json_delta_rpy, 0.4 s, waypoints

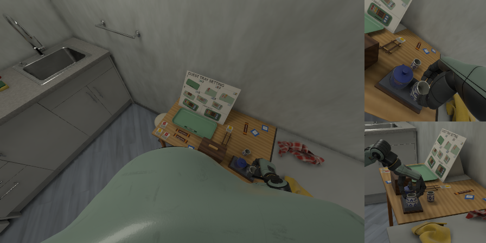R 150 -464 82, 1 1 -100, 71 -70 0, 42, tips 20 24 148, 31 85 150, 8 85 149, -13 49 73. Base. Camera 97 -13 858, 51 -10 -85, -18 -98 0

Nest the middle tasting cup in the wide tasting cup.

{"arm": {"position": {"x": 0.0, "y": -0.1, "z": -12.9}, "rotation": {"roll": -0.1, "pitch": 0.0, "yaw": 0.0}, "grip": 0.23, "thumb": {"thumb_x": 0.2, "thumb_y": 3.6, "thumb_z": -0.6}, "index": {"index_x": 0.3, "index_y": -2.1, "index_z": -0.7}, "middle": {"middle_x": 0.0, "middle_y": -1.2, "middle_z": -0.4}, "ring": {"ring_x": 0.0, "ring_y": 0.0, "ring_z": -0.1}}, "base": {"forward": 0.1, "left": 0.0, "turn_left": 0.0}}
